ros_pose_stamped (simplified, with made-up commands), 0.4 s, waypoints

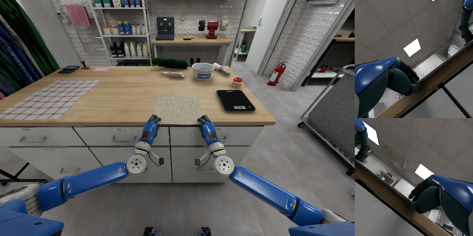R 587 -112 856, 92 20 -35, 34 7 94, 9, tips 15 35 125, 21 59 125, 4 58 126. L 591 96 856, 92 -20 -35, -34 7 -94, 9, tips 16 -34 124, 21 -59 125, 4 -58 125. Base. Head 0 41. Camera 136 0 1283, 75 0 -66, 0 -100 0
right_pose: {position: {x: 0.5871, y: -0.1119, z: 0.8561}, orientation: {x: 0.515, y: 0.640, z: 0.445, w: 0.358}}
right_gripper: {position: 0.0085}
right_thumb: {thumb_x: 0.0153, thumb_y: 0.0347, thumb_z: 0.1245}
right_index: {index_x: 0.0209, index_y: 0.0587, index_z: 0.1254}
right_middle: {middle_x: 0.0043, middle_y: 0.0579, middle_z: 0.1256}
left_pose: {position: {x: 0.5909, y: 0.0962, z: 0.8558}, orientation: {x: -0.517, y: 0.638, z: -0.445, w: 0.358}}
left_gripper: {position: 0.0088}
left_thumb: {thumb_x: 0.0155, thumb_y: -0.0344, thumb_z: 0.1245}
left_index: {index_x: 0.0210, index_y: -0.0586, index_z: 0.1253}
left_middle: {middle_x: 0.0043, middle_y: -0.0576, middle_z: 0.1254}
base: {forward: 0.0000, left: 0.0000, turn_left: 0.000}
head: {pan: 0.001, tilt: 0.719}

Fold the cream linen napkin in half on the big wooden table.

right_pose: {position: {x: 0.5866, y: -0.1121, z: 0.8533}, orientation: {x: 0.515, y: 0.640, z: 0.445, w: 0.357}}
right_gripper: {position: 0.0000}
right_thumb: {thumb_x: 0.0154, thumb_y: 0.0426, thumb_z: 0.1246}
right_index: {index_x: 0.0210, index_y: 0.0498, index_z: 0.1256}
right_middle: {middle_x: 0.0042, middle_y: 0.0481, middle_z: 0.1258}
left_pose: {position: {x: 0.5908, y: 0.0962, z: 0.8540}, orientation: {x: -0.516, y: 0.638, z: -0.445, w: 0.358}}
left_gripper: {position: 0.0000}
left_thumb: {thumb_x: 0.0155, thumb_y: -0.0434, thumb_z: 0.1245}
left_index: {index_x: 0.0210, index_y: -0.0508, index_z: 0.1254}
left_middle: {middle_x: 0.0043, middle_y: -0.0490, middle_z: 0.1256}
base: {forward: -0.0002, left: 0.0000, turn_left: 0.000}
